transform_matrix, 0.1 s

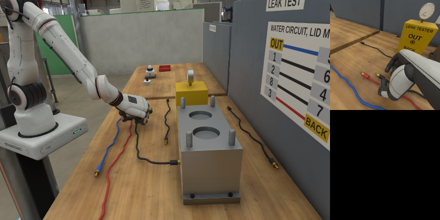R 455 238 25, -32 36 -88, 75 66 -1, 14, tips 24 41 154, 24 92 157, 9 61 105, -14 57 93, -30 55 85. Base. Camera 1045 -530 464, -45 81 -38, 88 47 -6
matrix: -0.578 0.749 -0.324 0.455 0.658 0.663 0.357 0.238 0.482 -0.006 -0.876 0.025; gripper: 0.014; thumb: 0.024 0.041 0.154; index: 0.024 0.092 0.157; middle: 0.009 0.061 0.105; ring: -0.014 0.057 0.093; little: -0.030 0.055 0.085
base: 0.000 0.000 0.000

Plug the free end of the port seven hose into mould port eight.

matrix: -0.659 0.656 -0.368 0.458 0.578 0.755 0.311 0.243 0.482 -0.007 -0.876 0.020; gripper: 0.015; index: 0.024 0.092 0.156; middle: 0.009 0.062 0.105; ring: -0.014 0.057 0.094; little: -0.031 0.055 0.085
